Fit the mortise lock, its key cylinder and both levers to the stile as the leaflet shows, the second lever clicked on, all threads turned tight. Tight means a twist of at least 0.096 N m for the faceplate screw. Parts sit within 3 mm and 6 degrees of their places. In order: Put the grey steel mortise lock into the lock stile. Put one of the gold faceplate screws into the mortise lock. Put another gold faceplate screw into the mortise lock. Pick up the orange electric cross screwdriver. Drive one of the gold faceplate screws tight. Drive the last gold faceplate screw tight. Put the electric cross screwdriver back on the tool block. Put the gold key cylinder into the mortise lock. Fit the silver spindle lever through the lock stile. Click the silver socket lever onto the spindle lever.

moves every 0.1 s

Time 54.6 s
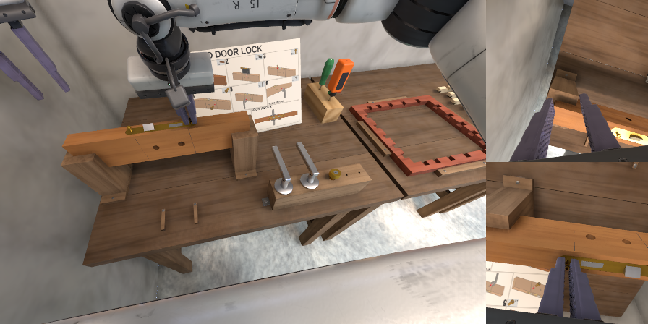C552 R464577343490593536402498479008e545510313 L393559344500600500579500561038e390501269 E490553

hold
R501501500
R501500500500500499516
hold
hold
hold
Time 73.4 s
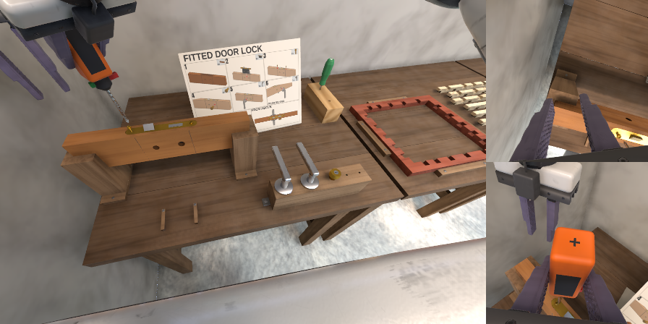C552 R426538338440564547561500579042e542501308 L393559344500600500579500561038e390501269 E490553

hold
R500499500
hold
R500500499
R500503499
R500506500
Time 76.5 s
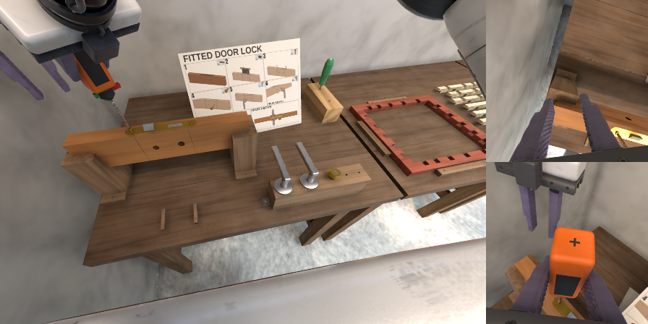C552 R425543338439564547561499579042e541503310 L393559344500600500579500561038e389501269 E490553

R499509501
R499509501
hold
R499509501
R499509501
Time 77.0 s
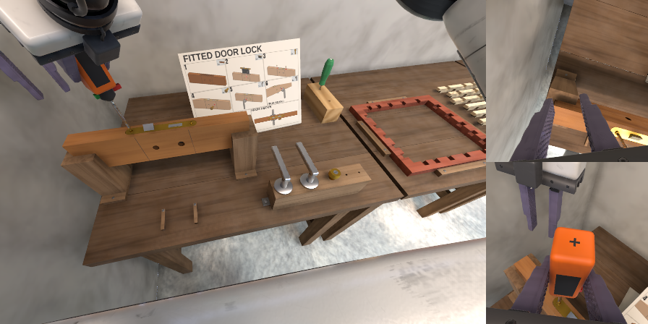C552 R425543338439564548561499579042e541503310 L393559344500600500579500561038e389501269 E490553

hold
R499509501
hold
R499509501e499499500
hold
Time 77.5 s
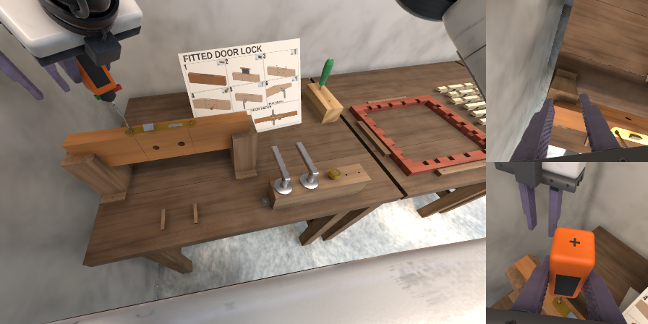C552 R425544338439564547561499579042e541503310 L393559344500600500579500561038e389501269 E490553

hold
hold
hold
hold
hold
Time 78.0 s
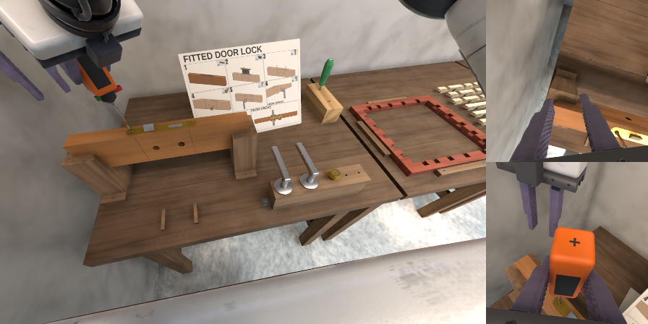C552 R425544338439564547560499580042e541503310 L393559344500600500579500561038e389501269 E490553

hold
hold
hold
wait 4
R500506501
R500504501
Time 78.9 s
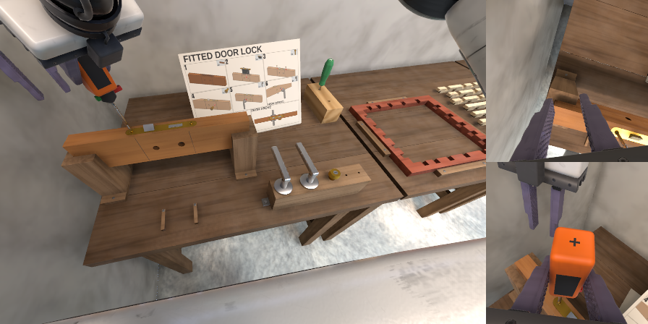C552 R425544338438564547560499580042e542503310 L393559344500600500579500561038e389501269 E490553

R500502501
R500501501
R500500501
R500500501500501500500
R500500500500500500500
R500500500500499500500
hold
R500498500500499500500
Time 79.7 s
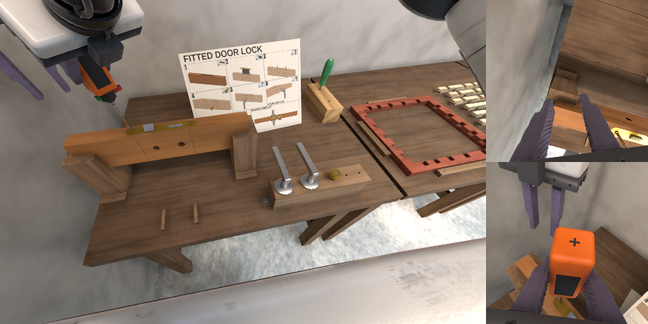C552 R425544338438564546559499581042e542503310 L393559344500600500579500561038e390501269 E490553

R500492500
R502483501500501500500
R512475506500504500500
R524480511500506500500
R536490519500507500500
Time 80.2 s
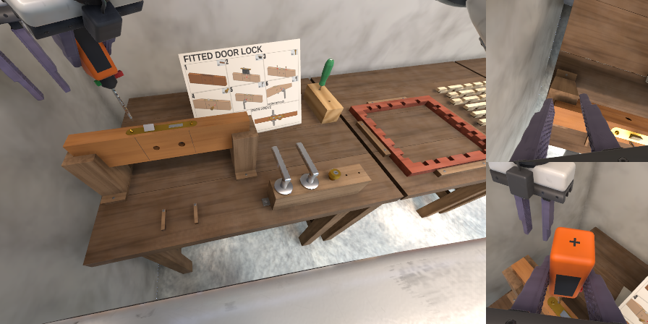C552 R429537340440564547561499579042e546500309 L393559344500600500579500561038e390501269 E490553

R545499523500506500500
R549504525500506500500
R549505525500506500500
R548505525500506500500e538504499
R548504525499506500500e537504496
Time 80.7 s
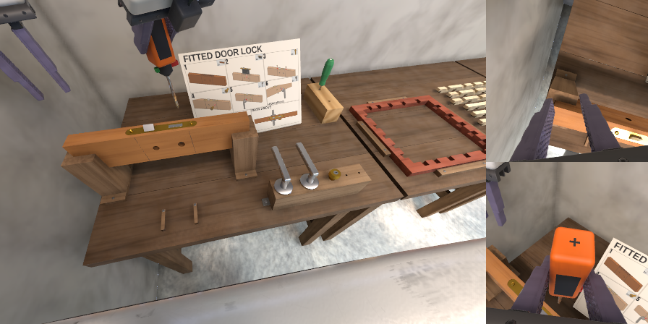C552 R456538354446564555571500570042e567502310 L393560344500600500579500561038e390501269 E490553

R548504525499507500500e535505495
R549505525500507499500
R548505525500506499500
R548505525500506500500
R548506524500506500500
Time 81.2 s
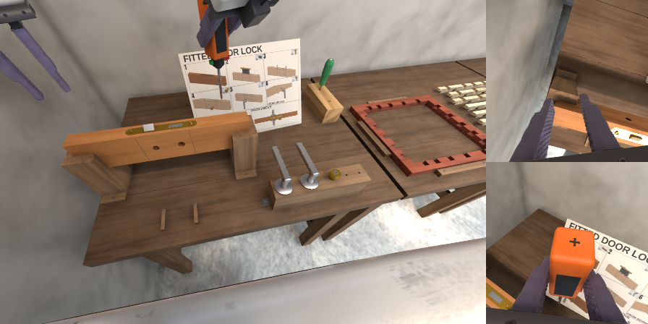C552 R479541367452564560578500562042e586507307 L393559344500600500579500561038e390501269 E490553

R548507524500506500500
R548506525500507500500e527509489
R549506525500507500500e524507488
R548505524500506500500e523509488
R548506524500506500500e521511489
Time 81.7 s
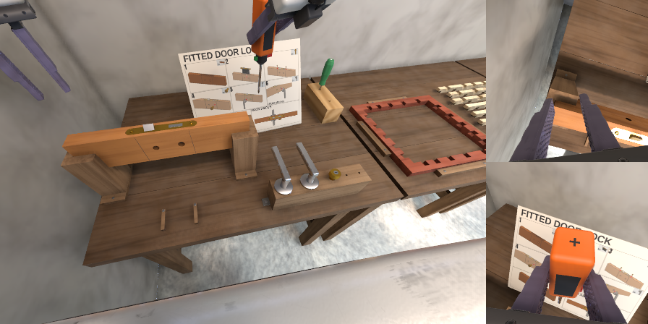C552 R506544380459564565585500553042e600513302 L393560344500600500579500561038e390501269 E490553

R548506525500507500500e518510490
R549506525500507500500e516509490
R549506524500506500500e515509490
R548506524500506500500e513508491
R548506524501507500500e510507493
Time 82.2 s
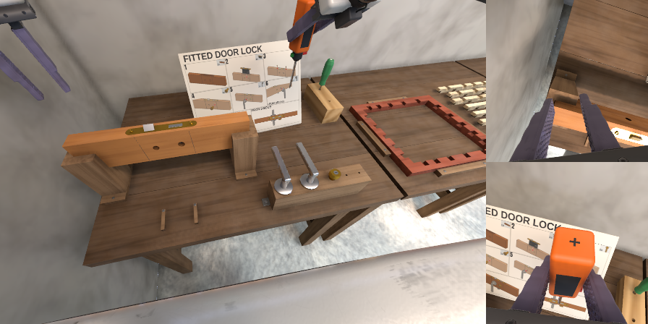C552 R535549396468565569591501542042e609518296 L393560344500600500579500561038e389501269 E490553

R548506524501507500500e508506494
R549506524500506500500
R548507524500506500500
R547511523500506500500
R546515523501506500500
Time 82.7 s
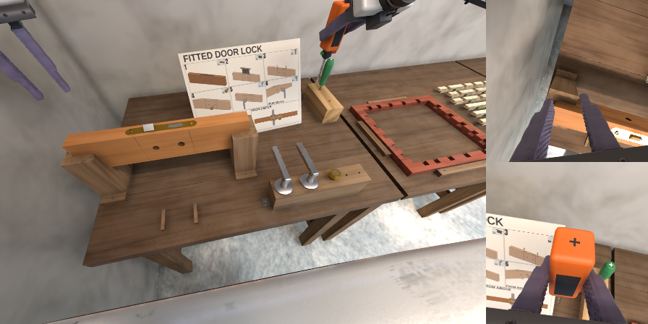C552 R561554409476565572595501531042e612522295 L393559344500600500579500561038e389501269 E490553

R543522521501506500500
R540528519500506499500
R535531517500505499500
R528530514500504500500
R517527509
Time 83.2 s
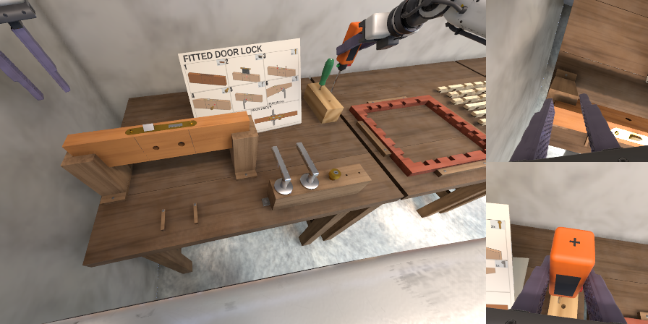C552 R582569419483565574598501522042e611529296 L393559344500600500579500561038e390501269 E490553

R506520503501501500500
R500510500
R500502499
hold
hold
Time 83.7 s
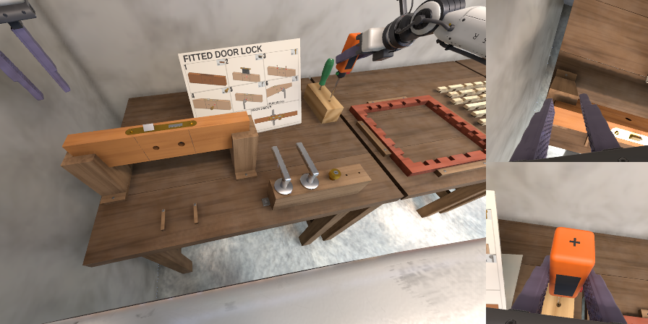C552 R584575420484564575598501521042e611531297 L393559344500600500579500561038e390501269 E490553

R499503500
R499508499500499499500
R499511499
R500513500e500502499
R500518500e500503499
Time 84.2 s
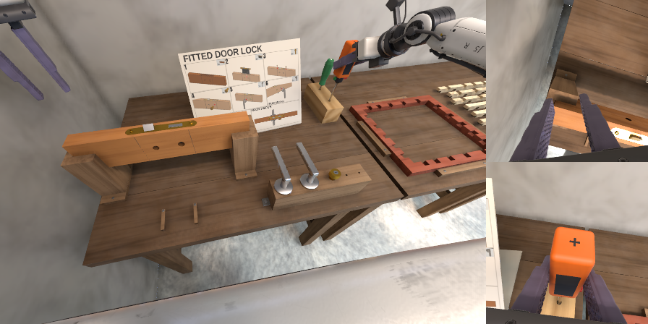C552 R583581420483565575598500522042e611532297 L393559344500600500579500561038e390501269 E490553

R500523499e500506500
R500526499
R500524500
R500518500
R500512499
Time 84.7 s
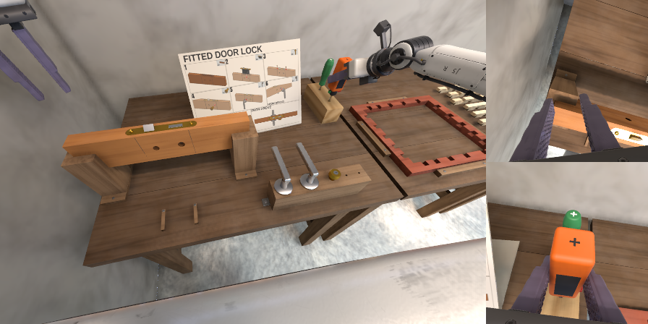C552 R583594420483565575598500522042e610537298 L393560344500600500579500561038e389501269 E490553

R500505499
hold
hold
R500500500500500500520
hold
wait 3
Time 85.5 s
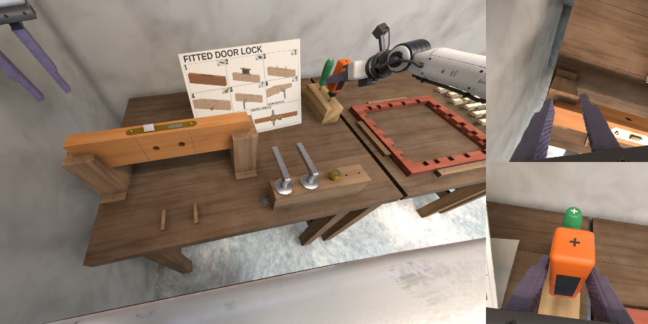C552 R583594420483565575598500522052e610538298 L393560344500600500579500561038e389501269 E490553

hold
R502496494
R504488485
R505480474
R505473465498500501500
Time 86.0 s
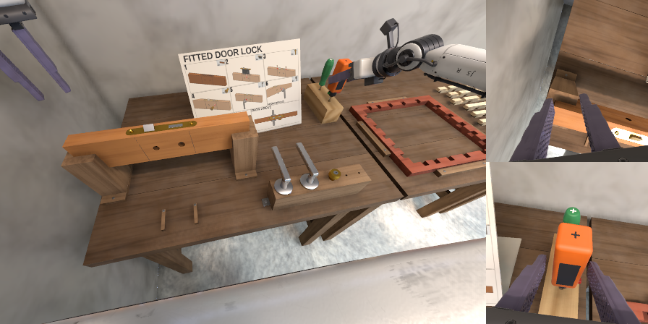C552 R584591416484564575598500522062e616535292 L393560344500600500579500561038e389501269 E490553

R502474458494500501488
R497481454488501501500
R492487453483501502500
R490491453481501502500
R489493454480502502500
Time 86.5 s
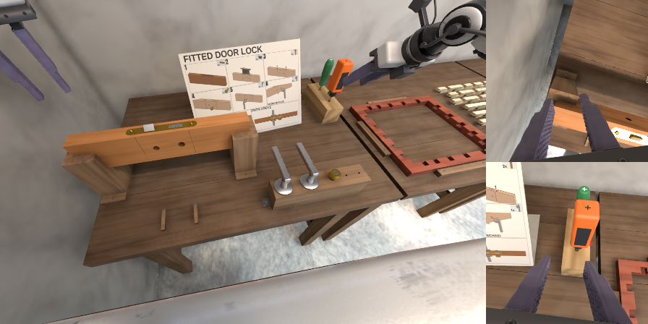C552 R583579390484579560598506519050e624531281 L393560344500600500579500561038e390501269 E490553

R488495455480502502500e499490500
R488496457480502501500e497489503
R488498458480502501500e495492507
R488500459480502500500e494492508
R488502461480502500500
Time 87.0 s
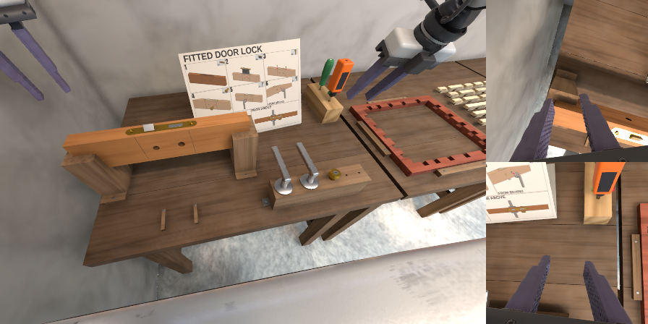C552 R578578367484594530599513510050e623526281 L393560344500600500579500561038e390501269 E490553

R487502462480503500500
R487503462480503500500
R487504463480502499500
R487506464480502499500
R487507466480503499500
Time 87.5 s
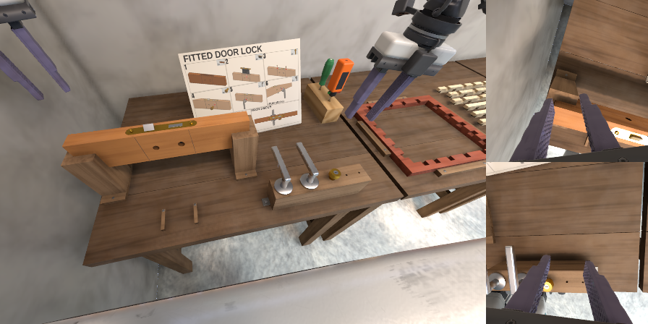C552 R571579347486599496599514500050e619524287 L393559344500600500579500561038e390501269 E490553

R488508467481503498500
R487510469481503497500
R487512471481503497500
R487514473482503497500e487501515
R487516474482502497500e487502514
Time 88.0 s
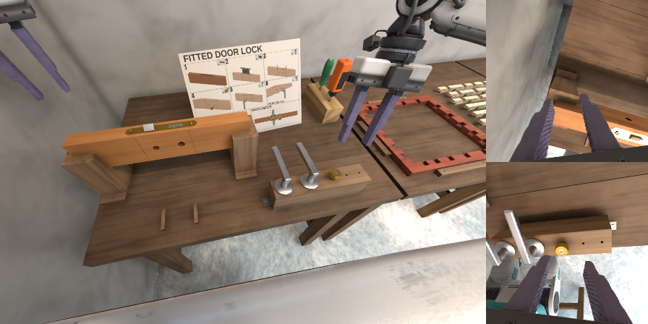C552 R565584332490593466599507491050e614525294 L393559344500600500579500561038e390501269 E490553

R487519476483502497500
R489524479485502497500
R492526486490502498500
R497525494
R499517499499500501500
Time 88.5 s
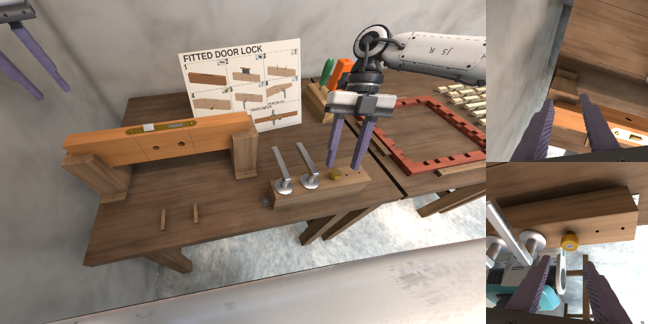C552 R560598321493582443599499486050e608530300 L393559344500600500579500561038e390501269 E490553

R500508500
hold
hold
hold
R501506500501500499500
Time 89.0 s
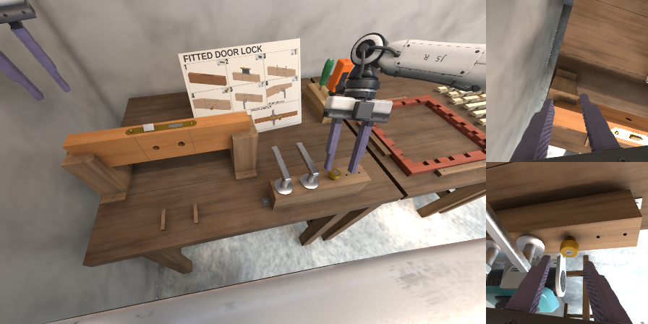C552 R559600321492582443599500487050e608531300 L393559344500600500579500561038e390501269 E490553

R501512500
R500513500
R500510500
R500506500
hold
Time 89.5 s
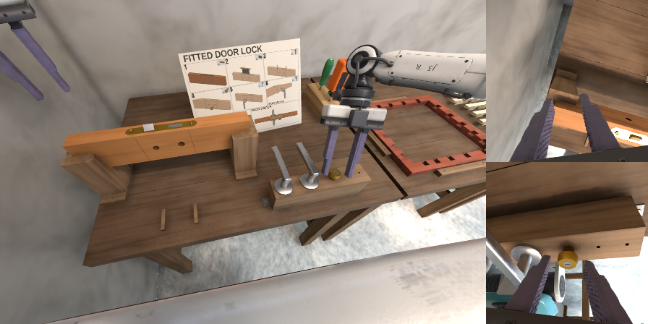C552 R560605321493582443599499487050e608532300 L393559344500600500579500561038e390501269 E490553

hold
R500500500500501500460
R500500500500501500460
R500500500500500500460
hold
R500500500500500500471
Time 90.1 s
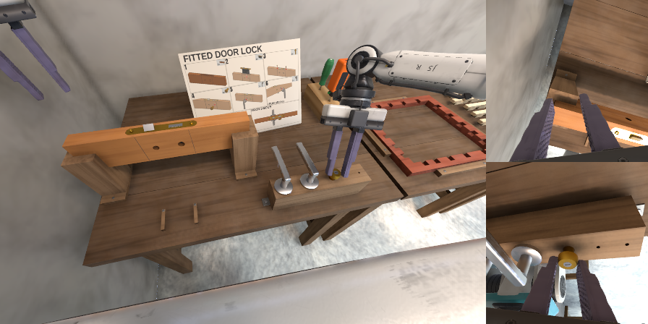C552 R560605321493582443599499486029e608533300 L393559344500600500579500561038e390501269 E490553

hold
R500498500
R500488500
R500476500
R500468500
R499463499
